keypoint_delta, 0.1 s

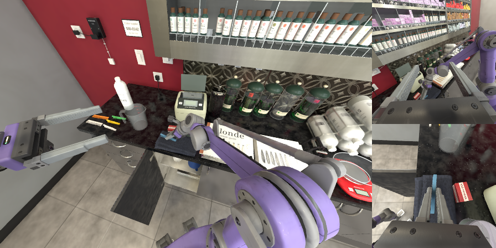R -105 593 445, -60 76 24, 37 0 93, 11. L -194 205 188, 87 7 49, 48 12 -87, 80. Camera 1573, 0 74 68, 100 0 0

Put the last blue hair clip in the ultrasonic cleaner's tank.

R509456521503501508501501499
